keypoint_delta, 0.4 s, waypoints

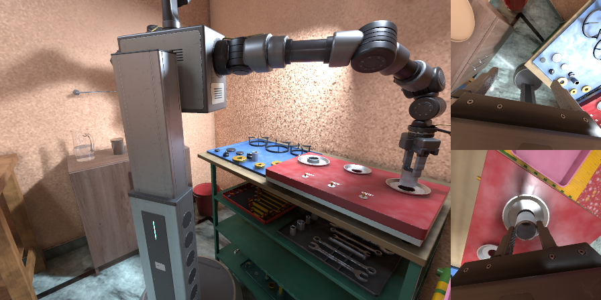R 622 292 650, 0 100 0, -18 0 -98, 44. L -170 44 1422, 0 100 0, 93 0 -37, 110. Base. Camera 436, -1 30 95, 100 2 0

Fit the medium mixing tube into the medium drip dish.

R500508500499501490502501508 L500500500 B500500500
